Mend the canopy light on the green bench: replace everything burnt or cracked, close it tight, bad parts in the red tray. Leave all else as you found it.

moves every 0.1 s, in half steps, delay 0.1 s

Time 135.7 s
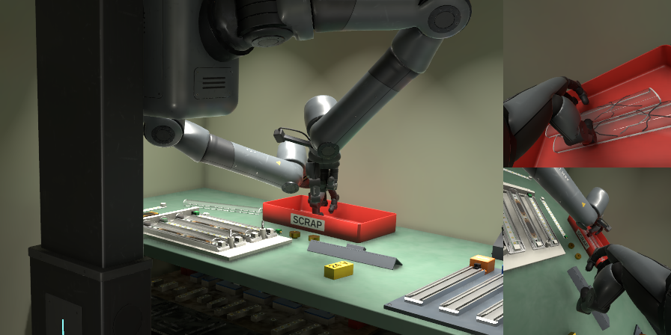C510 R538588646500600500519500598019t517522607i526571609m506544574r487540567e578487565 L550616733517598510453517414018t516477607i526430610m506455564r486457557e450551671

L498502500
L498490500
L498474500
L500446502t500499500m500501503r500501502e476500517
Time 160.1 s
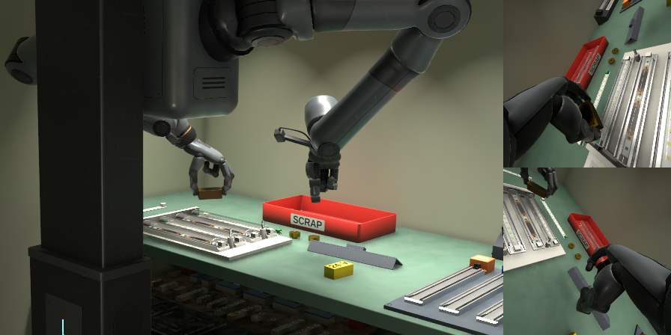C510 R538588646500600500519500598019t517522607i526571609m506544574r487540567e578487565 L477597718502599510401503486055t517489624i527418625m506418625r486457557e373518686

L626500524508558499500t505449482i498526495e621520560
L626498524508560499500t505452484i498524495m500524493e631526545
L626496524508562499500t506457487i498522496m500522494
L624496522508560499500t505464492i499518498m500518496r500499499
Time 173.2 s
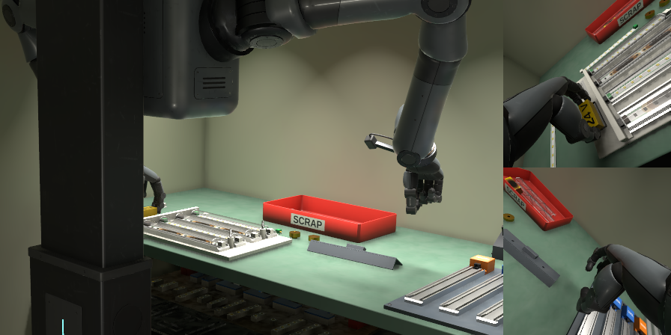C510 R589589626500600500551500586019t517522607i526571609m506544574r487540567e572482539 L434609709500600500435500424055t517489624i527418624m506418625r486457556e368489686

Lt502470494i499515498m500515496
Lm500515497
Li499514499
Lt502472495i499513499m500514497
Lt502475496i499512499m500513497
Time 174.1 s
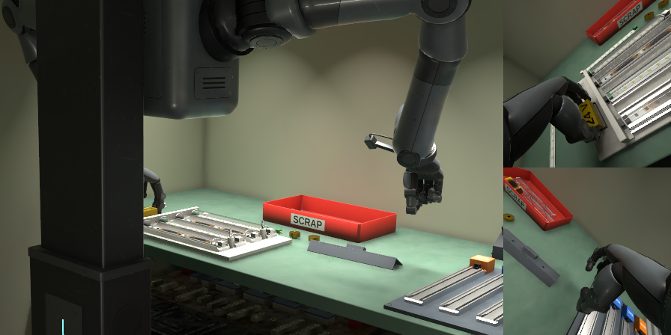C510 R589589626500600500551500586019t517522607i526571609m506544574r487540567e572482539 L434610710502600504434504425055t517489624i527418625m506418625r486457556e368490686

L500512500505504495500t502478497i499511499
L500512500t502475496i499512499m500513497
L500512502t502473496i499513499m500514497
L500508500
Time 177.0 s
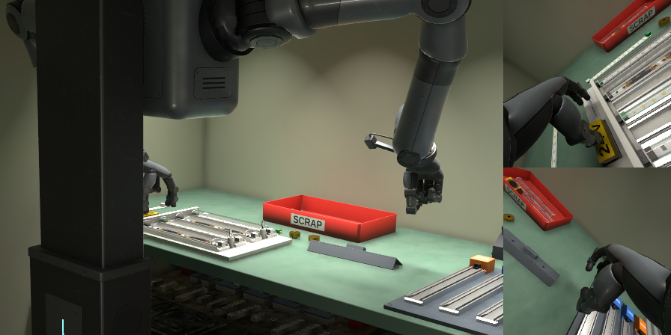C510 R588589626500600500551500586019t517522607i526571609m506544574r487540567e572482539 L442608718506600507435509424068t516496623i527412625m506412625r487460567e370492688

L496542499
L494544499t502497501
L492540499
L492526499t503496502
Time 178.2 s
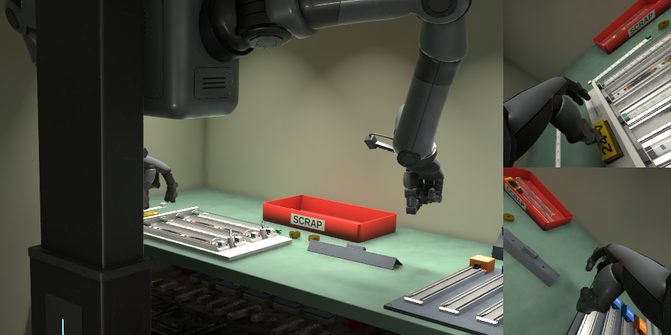C510 R589589626500600500551500586019t517522607i526571609m506544574r487540567e572482539 L441605718506600507435510424066t517494624i527412625m506412625r487460567e369489687

hold
R488500500500496498500t500494500i501506500 L500490498t500496500i500505500m500506500
R473502505500492498500t500488507i501511507 L499480496t500490500i499511500m500511500
R450504510500482498500t500485513i501516514 L491468489498506502500t500489500i499512500m500512500
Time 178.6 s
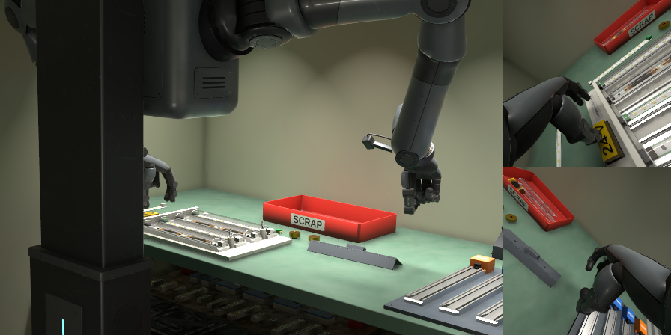C510 R587589627501600500549500587023t517519608i526574609m506544574r487540567e572482539 L441604718506600507435510424061t517492624i527414625m506415625r487460567e369489687

R426506515501474496500t500488513i501510512 L483462478496512503500t500490500i499512500m500512500
R403508520499466494500i501506507 L472476466495518505500t500491500i499512500m500513500
R386508524499460494500e512512530 L467494459495520505500t500491500i499512500m500512500
R380508525499456494500t500499501e515512542 L472504466493518505500t500490500i499506500m500506500
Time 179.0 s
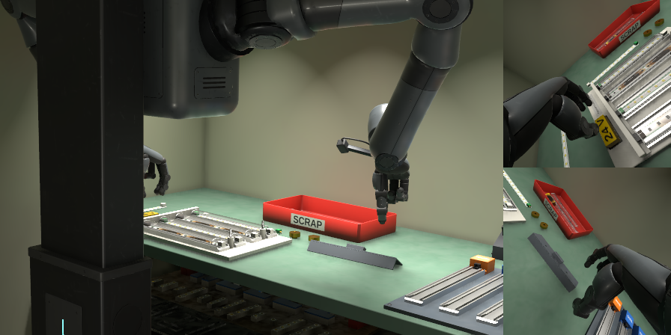C510 R570591630504600500530499596045t517505622i527589623m506544574r487540567e573484540 L437598712504600505428506431033t517480624i526430625m506431625r487460567e367481683

R382508527499456494500e516518550 L482506480496512503500t500497500
R384510525499458496500e517518557 L491504491t500491498i499506499m500507498r500500499
R382510523499458496500t500499500 Lt500498500i500502500m500502500r500499500
R380510523499458494500 Lt500495499i500503499m500503499r500499500
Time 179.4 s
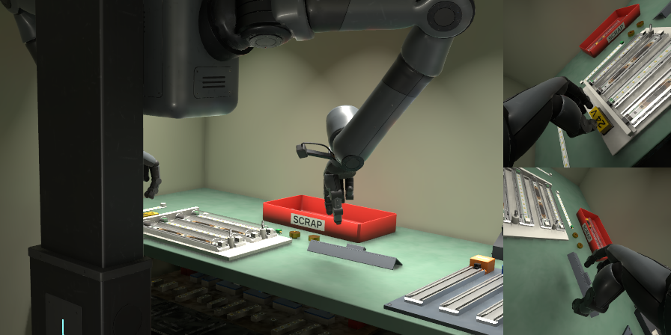C510 R544593636509600501498500600045t517504622i527589624m506544574r487540567e577487551 L433599708502600502423503436017t517471623i525437625m506438624r487460566e367478682

R382510523499458494500 Lt501483495i499508497m500507497r500500498
R382508525499456494500e502522607 Lt500499500i500499500m500499500r500501500
R384508523499458494500e491518614
R382508523499458494500e481520617
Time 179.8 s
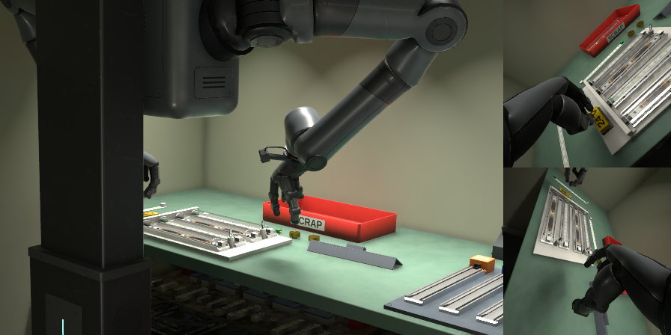C510 R519595641514599503466502594046t517504622i527589624m506544574r487540567e578493570 L433599708502600502423503436006t517463622i525440623m506441623r487460566e367478682

R386510524499458494500e469520617
R399512519499464496500e462520604
R422516514498472498500e464518580
R455522508500484498500
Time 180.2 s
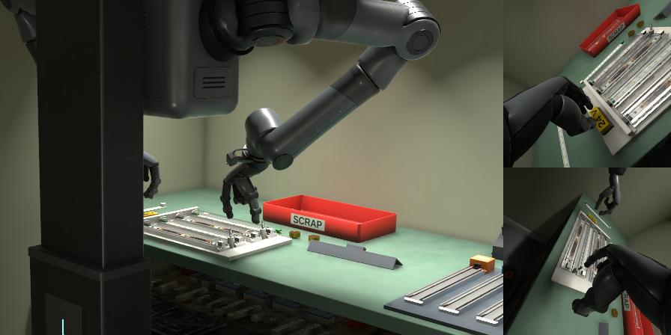C510 R496597646517598506441505581046t517504622i527589624m506544574r487540567e572497595 L433599708502600502423503436015t517469623i525437624m506437624r487460566e367478682

R486524502500494500500
R500516500
R500506498
hold
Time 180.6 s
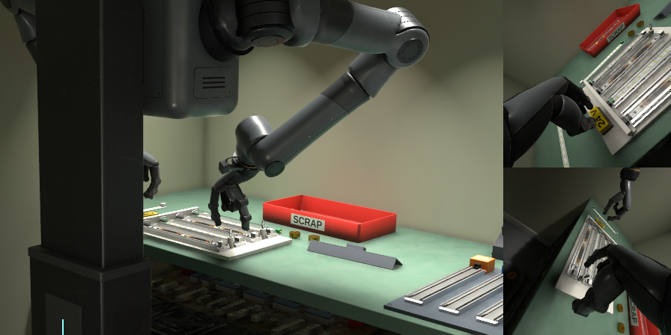C510 R492601646517598506437506578046t517504622i527589624m506544574r487540567e569501601 L433599708502600502423503436016t517469623i525437624m506437624r487460566e367478682

hold
hold
R502510498 L500510500
R502520496 L502520500
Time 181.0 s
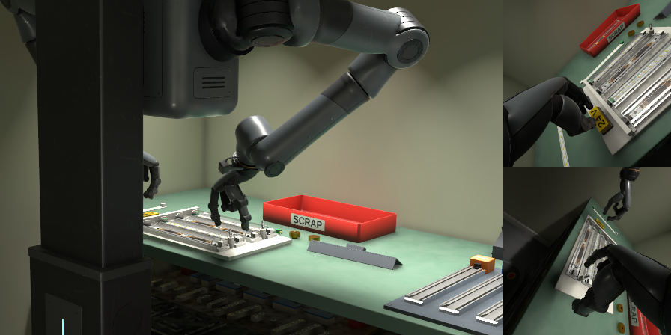C510 R492602646517598507438505578046t517504622i527589624m506544574r487540567e569501601 L433599708502600502423503436016t517469623i525437624m506437624r487460566e367478682

R501526496 L500534500
R501530496500502502500 L500542498500502500500
R500528498 L500542500
R500522498 L500534500
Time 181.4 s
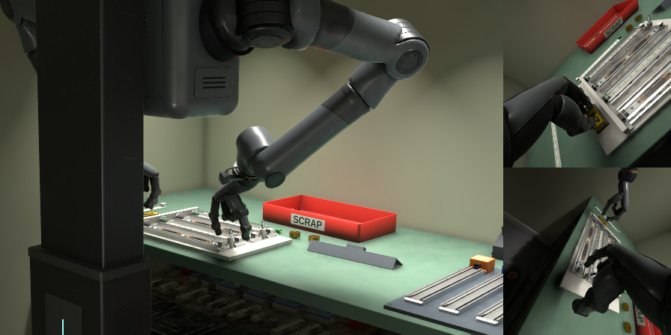C510 R492608646516599506438505579046t517504622i527589624m506544574r487540567e569506599 L433607708502600502422503437016t517469623i525437624m506437624r487460566e367484684

R500518498 L500526500
R502516496 L498526498
R506512497 L498528500
R513512496
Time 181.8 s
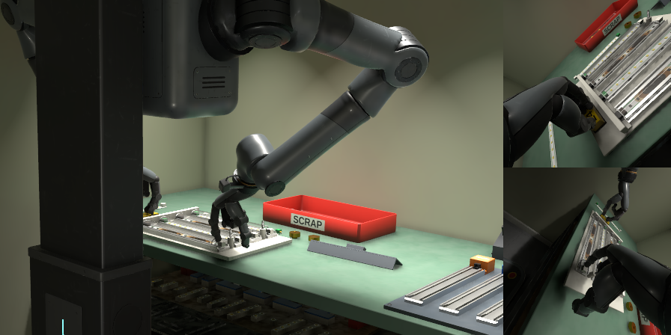C510 R493610645516598507438504579046t517504622i528590623m506544574r487540567e568510598 L434609708502600503422503437015t516469623i525437624m506437624r487460566e368488685

R517512492 Lt501495499i500503499m500503499r500499499
R522510487i500495501e508494487 Lt502489497i500506498m500506498r500500497
R524510483i499493501e507490489 Lt502483495i499509498m500508497
R526510485i499488502 Lr500500497
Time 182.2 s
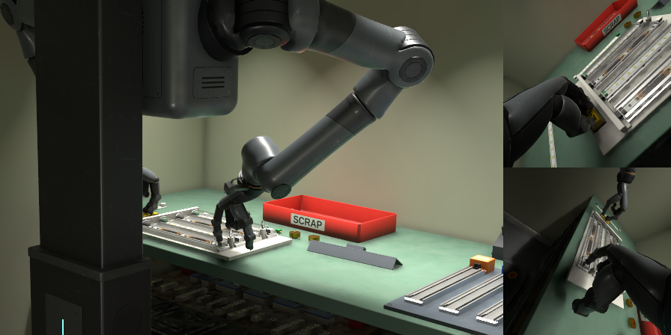C510 R495611642515599508438503578051t517504622i528600622m506544574r487540567e570510594 L433609708501600502422502437010t516467622i525439623m506441623r487460564e368488685

R528508483i498482502 Lr500500497
R528510483i499484501 L505524507t502490498i500501500m500499500r500500497
R524510487i499486501 Lt501500501i500496502m500497501r500500497
R519510490i499488501 L498522502t500503502i501494502m500496502r500500497
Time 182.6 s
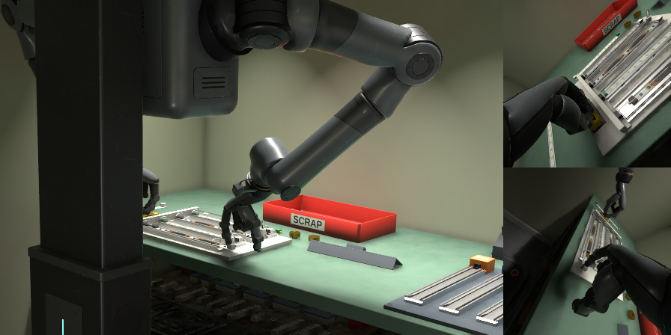C510 R499611639514599508438503578046t517504622i528590623m506544574r487540567e572508589 L434609708502600502422503437000t517458620i524447621m506445621r487460561e368488685

R515510496 Lt500505503m500496502
Lt500507503i501493503m500496502r500499499
Lt500508503i501493503r500498500
R508512501 L500522502t500509503m500495502r500499502
R508512499i499492500 L500520502t500509503i501492502r500500503
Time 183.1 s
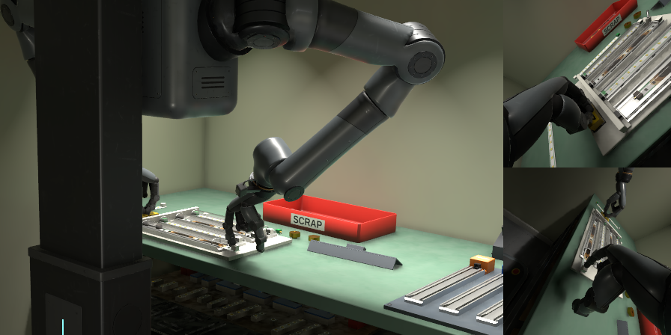C510 R501611638515599508438503578045t517504622i527588624m506544574r487540567e573508587 L434609708502600503422504437000t517458620i524446622m506443622r487459558e368488686

R517510492 L500510502t500510503r500501503
R529508481 L498496502r500500503
R543508467495502495500i500493500 L498472500r500500502
R552506456i500494500 L500448498r500500502
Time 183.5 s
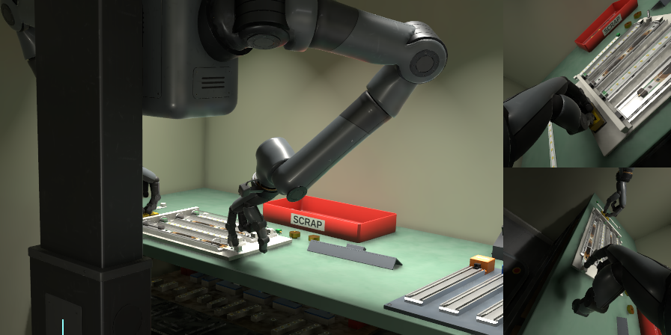C510 R503611636515599507438503578045t517504622i527587624m506544574r487540567e574507584 L433609708502600502422503437007t518463622i525440623m506439624r487459562e368487685

R559506449e513486429 L502446498t500503501i500498501m500499501r500501504
R561508447i500495500e510488419 L504462499
R559508451e505484426 L502482498m500499500
R558508453i500496500
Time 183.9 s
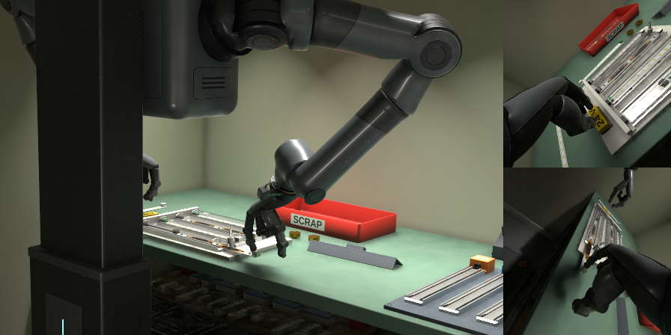C510 R513611627516599507438505579045t517504622i527587624m506544574r487540567e577504569 L433599708502600502422503437015t517469623i525437625m506437625r487460566e367479682

R558508453i500496501 L500502502
R556504453
R545490461
R532476474i499491500
